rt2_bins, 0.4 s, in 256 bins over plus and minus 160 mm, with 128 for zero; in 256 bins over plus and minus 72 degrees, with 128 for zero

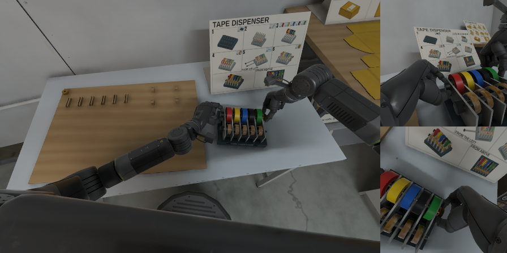R 482 -239 65, -38 11 -92, 92 4 -38, 15, tips 15 26 124, 15 67 125, 7 45 63, -10 43 56, -22 42 51. L 469 -63 65, 41 -66 -63, -86 -5 -51, 12, tips 16 -28 124, 16 -65 126, 6 -45 63, -10 -42 56, -22 -42 51. Base. Head 7 58. Camera 77 8 622, 50 7 -87, 12 -99 -1

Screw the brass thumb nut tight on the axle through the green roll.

0 126 127 128 130 82 127 212 128 127 128 128 129 128 128 127 133 128 127 131 128 126 130 130 128 127 126 180 128 213 128 130 128 128 125 127 128 128 133 128 130 132 128 129 131 128 128 128 128 128
